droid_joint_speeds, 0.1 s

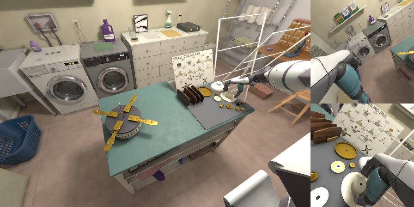R joints 99 81 -122 53 154 -37 -68, 548 -900 59, 0 0 -100, 100 9 0, 70, tips 21 13 153, 30 103 155, 6 103 155. L joints 14 84 46 125 90 -98 31, 454 477 558, 0 0 -100, -100 0 0, 119, tips 21 14 152, 30 -130 154, 6 -130 154. Torso joints 528. Base. Head -25 46. Camera 151 -34 685, 63 -29 -72, -42 -91 0

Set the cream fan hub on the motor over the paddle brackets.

[-0.08, -0.03, 0.02, -0.05, 0.10, 0.00, -0.08, 0.42, 0.000, 0.000, 0.000, 0.000, 0.000, 0.000, 0.000, 0.000, 0.000, 0.00, 0.00, 0.00, 0.00, 0.00, 0.00, 0.00, 0.00, 0.000, 0.000, 0.000, 0.000, 0.000, 0.000, 0.000, 0.000, 0.000, 0.000, 0.000, 0.000, 0.00, 0.00, 0.00]
